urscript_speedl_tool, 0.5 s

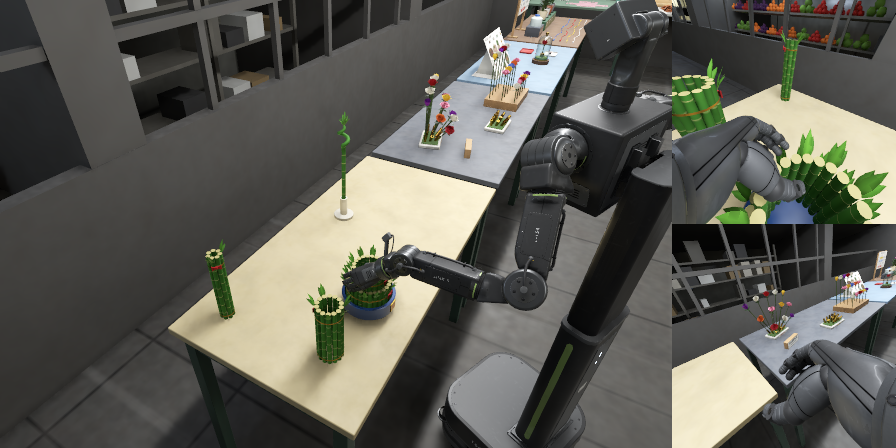R 841 724 1488, -76 64 -2, -2 1 100, 42, tips 13 12 105, 17 66 105, 3 67 105, -11 66 102, -23 69 92. L 47 878 944, -19 72 67, 91 -12 39, 43, tips 13 -12 105, 18 -67 105, 3 -67 105, -11 -67 102, -23 -75 92. Base. Camera 1022, -1 59 81, 100 1 0

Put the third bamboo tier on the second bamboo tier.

speedl(in_tool([0.000, 0.000, 0.000, 0.00, 0.00, 0.00]), a=5) # right
rq_move(122) # right
set_thumb([0.000, 0.000, 0.000]) # right
set_index([0.000, 0.000, 0.000]) # right
set_middle([0.000, 0.000, 0.000]) # right
set_ring([0.000, 0.000, 0.000]) # right
set_little([0.000, 0.000, 0.000]) # right
speedl(in_tool([0.067, 0.007, -0.068, -0.01, -0.03, 0.00]), a=5) # left
rq_move(122) # left
set_thumb([0.000, 0.000, 0.000]) # left
set_index([0.000, 0.000, 0.000]) # left
set_middle([0.000, 0.000, 0.000]) # left
set_ring([0.000, 0.000, 0.000]) # left
set_little([0.000, 0.008, 0.000]) # left
set_base([0.000, 0.000, 0.000])
